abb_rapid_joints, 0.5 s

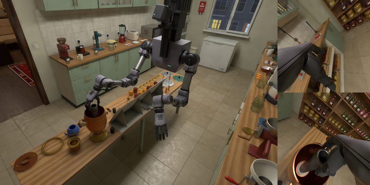R joints 38 -3 74 -6 -76 5, 678 -252 342, 0 0 -100, 100 -7 0, 69, tips 14 5 124, 24 90 125, 5 90 125, -11 40 63, -27 38 57. L joints 14 5 112 153 88 -158, 540 286 319, 4 25 -97, -83 -53 -17, 96, tips 15 12 123, 26 -105 124, 5 -106 125, -16 -106 122, -40 -102 103. Torso joints 610. Base. Camera 1188 607 1117, -65 -52 -55, -64 77 4
T_ROB_R: MoveAbsJ [38.5,-3.3,74.4,-6.0,-76.1,4.5], vmax, fine, tool0;
T_ROB_R: g_MoveTo 69.4;
T_ROB_R: Set_thumb [14.2,5.3,124.1];
T_ROB_R: Set_index [24.4,89.5,125.3];
T_ROB_R: Set_middle [5.0,90.0,125.2];
T_ROB_R: Set_ring [-11.4,40.0,63.1];
T_ROB_R: Set_little [-27.1,37.7,56.9];
T_ROB_L: MoveAbsJ [13.7,5.2,111.8,153.2,88.4,-158.1], vmax, fine, tool0;
T_ROB_L: g_MoveTo 96.0;
T_ROB_L: Set_thumb [15.0,12.0,123.1];
T_ROB_L: Set_index [25.9,-105.4,124.4];
T_ROB_L: Set_middle [5.0,-106.2,125.3];
T_ROB_L: Set_ring [-16.1,-106.3,121.7];
T_ROB_L: Set_little [-39.7,-102.0,103.2];
Set_torso [609.7];
Set_base [0.0,0.0,0.0];

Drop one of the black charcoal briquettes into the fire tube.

T_ROB_R: MoveAbsJ [38.9,-3.4,74.7,-6.0,-76.9,4.5], vmax, fine, tool0;
T_ROB_R: g_MoveTo 66.7;
T_ROB_R: Set_thumb [14.9,5.4,124.1];
T_ROB_R: Set_index [24.4,88.1,125.4];
T_ROB_R: Set_middle [5.0,87.9,125.2];
T_ROB_R: Set_ring [-11.3,40.0,65.9];
T_ROB_R: Set_little [-27.3,37.8,58.6];
Set_base [0.0,0.1,0.0];
